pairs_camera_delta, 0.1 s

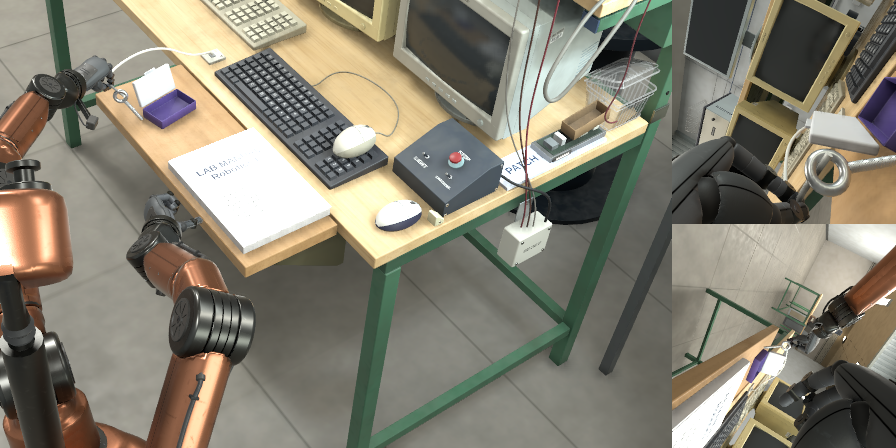R -273 -23 1820, 53 -18 83, -76 -53 38, 35, tips 13 6 105, 13 72 105, 5 37 62, -8 34 55. L -473 -292 2128, 10 16 98, -52 85 -9, 0, tips 12 -34 105, 14 -42 105, 5 -38 53, -8 -36 47. Camera 1399, 8 -70 -71

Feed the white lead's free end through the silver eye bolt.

R: position x=+0 y=+0 z=+0 thumb thumb_x=+0 thumb_y=+0 thumb_z=+0 index index_x=+0 index_y=+0 index_z=+0 middle middle_x=-1 middle_y=+0 middle_z=+0 ring ring_x=+0 ring_y=+0 ring_z=-1 | L: position x=+4 y=+1 z=-3 rotation rx=-0.6 ry=-0.5 rz=-1.0 thumb thumb_x=+2 thumb_y=-16 thumb_z=-6 index index_x=+3 index_y=+16 index_z=-7 middle middle_x=+0 middle_y=+0 middle_z=+0 ring ring_x=+0 ring_y=+1 ring_z=+1
